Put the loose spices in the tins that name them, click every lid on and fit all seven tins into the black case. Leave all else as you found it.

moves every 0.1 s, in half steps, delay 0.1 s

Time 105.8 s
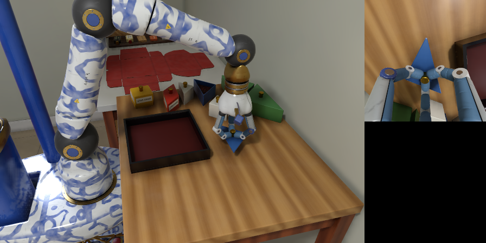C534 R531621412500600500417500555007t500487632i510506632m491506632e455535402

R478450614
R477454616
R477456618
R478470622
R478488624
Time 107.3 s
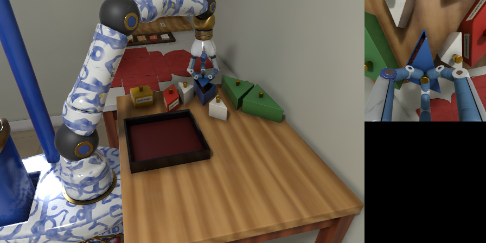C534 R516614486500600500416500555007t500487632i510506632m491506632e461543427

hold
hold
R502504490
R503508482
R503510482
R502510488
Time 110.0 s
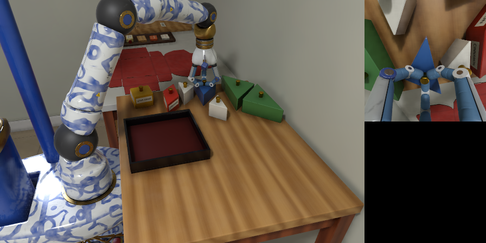C534 R517620482500600500416500555008t500487631i510506631m490506631e459542428

R500528500e477504532
Re479506533
Re477508534
R500526500e477510536
R498522500498500500500e477510534
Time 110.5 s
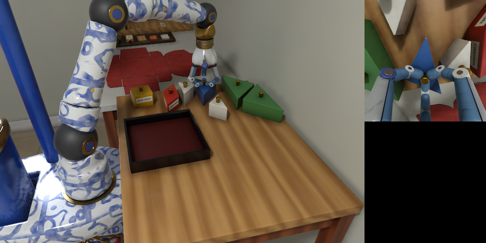C534 R517620482500600501417500555008t500487631i510506631m490506631e453543435

R497506495e485504513
R495482493498508500500e493496496
R492456486500530500500
R491434482500552500500
R491440482500568500500
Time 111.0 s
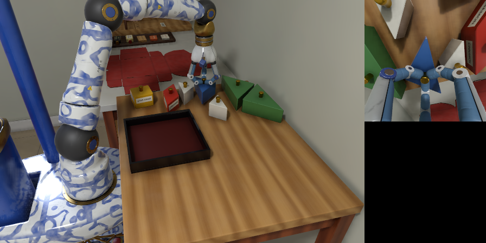C534 R516616481500600500422500563007t500487632i510506632m491506632e449543437

R493450484500578500500
R493458486502582502500
R493462486502584502500e487496502
R494466487500584500500
R494466489500582500500
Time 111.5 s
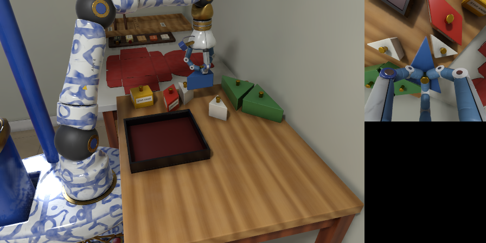C534 R514602476500600500483500599007t500487632i510506632m491506632e445540434

R494466487502582500500
R493466486502584502500
R493466486500584502500
R494468487500584502500e488502508
R493468484500584500500
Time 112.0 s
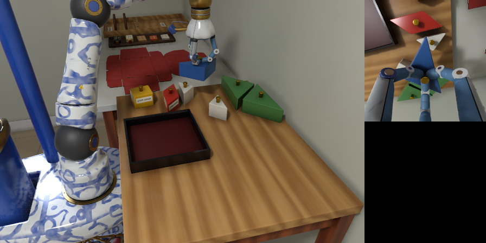C534 R513593473500600500557500582007t500487632i510506632m491506632e442539433

R491468484500584500500
R491468482500584500500
R491470482500582500500
R490472480502582500500e487500502
R488474477502584500500e485500501
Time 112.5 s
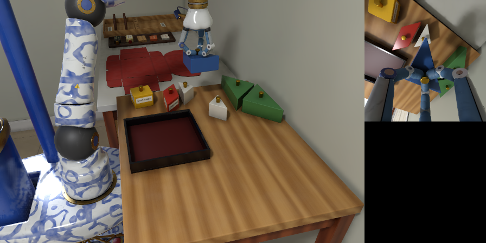C534 R511585468500600500598500518007t500487632i510506632m491506632e439539433

R489478475500584500500e484496497
R487484471500584502500e481494494
R486494467502584502500e477494493
R484502466500584500500
R486510469500584500500
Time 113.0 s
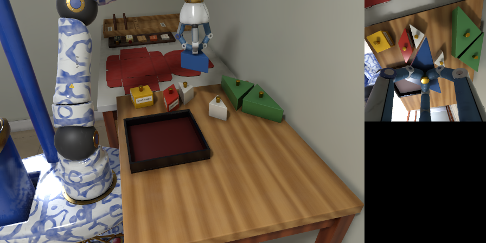C534 R508580461500600501582500443007t500487632i510506632m491506632e434538432

R485514471500582500500
R487518473500582500500e470508519
R487520475500584500500e471514533
R489522475500584500500
R489524475500582500500
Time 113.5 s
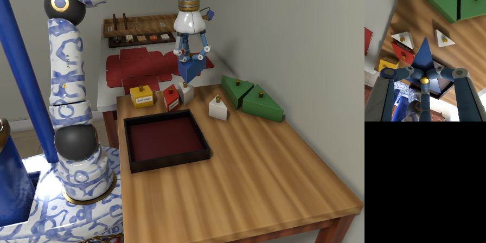C534 R504585453500600500518500402007t500487632i510506632m491506632e426538435

R489524475500582500500
R490524478500584500500
R490526478500584502500
R488528477500582502500
R489532473500580500500
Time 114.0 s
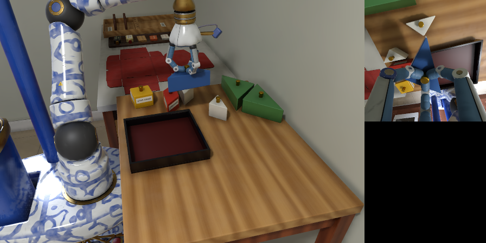C534 R501592447500600500443500418007t500487632i510506632m491506632e421546447

R487536471500578500500
R485546464500570500500
R482556458500558500500
R483554462500534500500
R489544473
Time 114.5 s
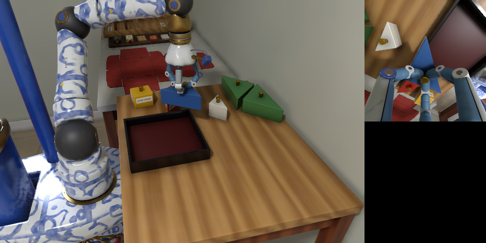C534 R497603438500600500404500472007t500487632i510506632m491506632e420556459

R493524486
hold
hold
hold
R496502501500502500500
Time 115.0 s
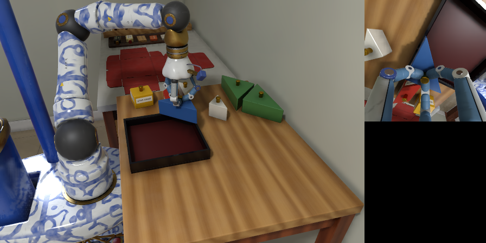C534 R495609435500600500403500477007t500487632i510506632m491506632e419558461

R491506502500504500500
R494512501
R498516500
R500520500
R500520502
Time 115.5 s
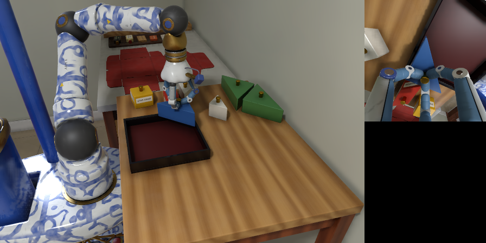C534 R494613435500600500402500479007t500487632i510506632m491506632e418559462

R502518502
R502518500
R500520500e498500500
R500518500
R500510500
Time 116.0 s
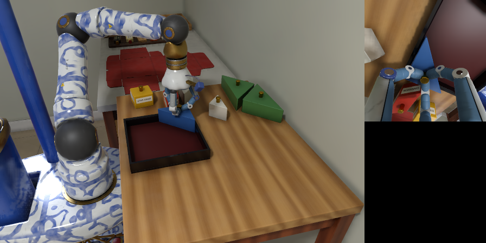C534 R494618435500600500402500479007t500487632i510505632m491505632e418560463

R500508502
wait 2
R500506502t500509494i487493490m513492490
R500502502t500501500i499500500m501500500
R500500502t500499500i501500500m499500500
R500500502t500498500i501501500m498501500
R500496502t500498500i502501500m498501500
R500492502t500497500m497501500
R500476500t500491500i508505500m491505500
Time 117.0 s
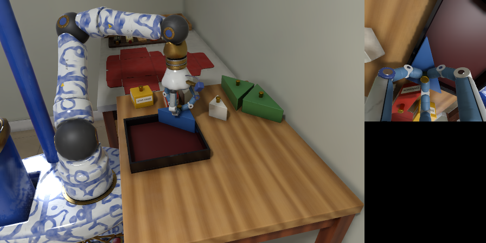C534 R494618435500600500402500479013t500484632i513507632m489507632e417560463

R500462502t500488500i510507499m491505500
R495466513500494500500t500494500i509506500
R494478529500482500500t500499500i503502500
R492488539500460500500i500500501
R492492543500438500500
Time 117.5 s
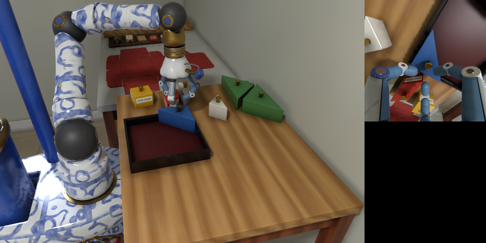C534 R493610439500600500405500469033t500475632i522513632m480511632e416559461

R489496545500426500500e472470464
R489498545500422500500e478468459
R492500543500420500500e483470460
R492498543500418500500e489470461
R491500545500420500500e493470462
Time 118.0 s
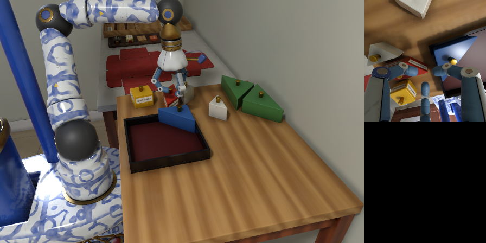C534 R491610451500600500448500414032t500476632i521512633m480512632e409552452

R491500545500422500500e497472463
R491502545500424500500e501476464
R491504545500428500500
R492510543500452500500
R493514537502476500500
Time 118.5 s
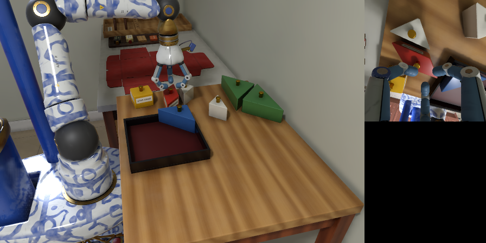C534 R488611463500600499515499401032t500476632i521512633m480512632e409545443

R494510521
R499502506
hold
R500500500
R500502500t500503500i497498500m502499500
R500512500t500505500i495497500m504498500
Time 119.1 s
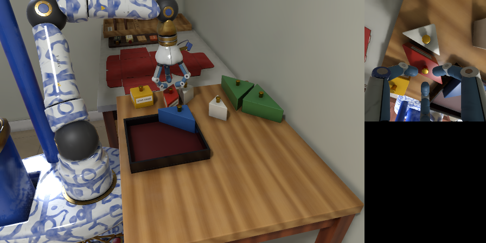C534 R487612467499600500521500402032t500476632i521512633m480512632e410545443

R498524500
R498530500t500504500i495497499m504498500
R500530500t500503500i495497499m504498500
R502520500t500503500i496498500m504498500
R500510500t500504500i496498500m504498500
